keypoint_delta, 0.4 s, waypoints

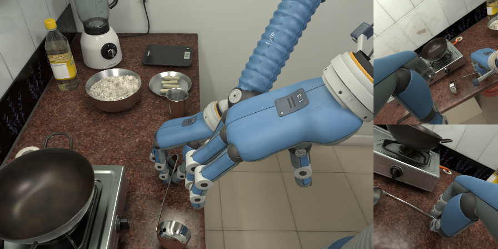R -40 720 550, -14 98 -11, -97 -11 21, 0, tips 27 60 197, 37 83 200, 8 84 198, -22 86 192. L 116 436 331, 0 100 0, 100 0 -1, 154, tips 27 17 196, 37 -167 198, 7 -168 200, -22 -169 194. Camera 749, 0 69 73, 100 -1 0

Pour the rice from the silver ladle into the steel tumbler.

R500500500504500499496499501t500496500i500504500m500504500r500504500 L500500500500500500500500500
